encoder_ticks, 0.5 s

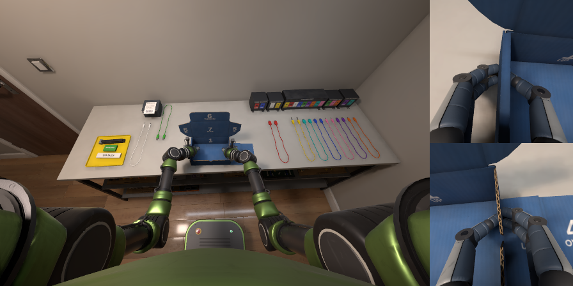R joints -8 0 82 52 -47 55, 604 -94 826, 70 1 -71, 2 -100 0, 0, tips 0 -7 144, 12 7 145, -12 7 147. L joints 0 1 83 53 -55 54, 606 147 830, 67 -1 -75, 0 -100 2, 6, tips 0 12 144, 12 -11 146, -12 -11 146. Torso joints 704. Base. Head 0 58. Camera 100 1 1696, 53 0 -85, 0 -100 0
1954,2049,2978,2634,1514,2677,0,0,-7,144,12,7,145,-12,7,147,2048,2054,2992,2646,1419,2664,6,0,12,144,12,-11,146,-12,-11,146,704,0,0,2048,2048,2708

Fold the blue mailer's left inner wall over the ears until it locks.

1955,2054,2964,2636,1512,2677,0,0,8,137,12,-5,140,-12,-6,140,2038,2039,2964,2705,1491,2567,0,0,4,141,12,-2,143,-12,-2,142,704,0,0,2048,2050,2707
